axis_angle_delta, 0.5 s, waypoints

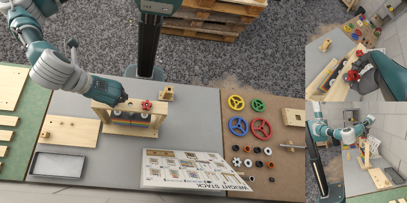R 519 -101 389, 3 2 -100, -11 99 2, 25, tips 14 27 124, 24 64 125, 5 69 125, -10 43 56, -22 42 51. Base. Camera 719 0 933, -35 7 -93, -8 99 10

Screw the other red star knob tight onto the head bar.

position: -0.2 0.2 -1.1; rotation: -0.49 0.87 0.04 1.8; gripper: 0.9; thumb: 0.0 1.7 -0.5; index: -0.1 -0.5 -0.1; middle: 0.0 -1.3 -0.5; ring: 0.0 0.0 0.0; little: 0.0 0.0 0.0
base: 0.0 0.0 0.0
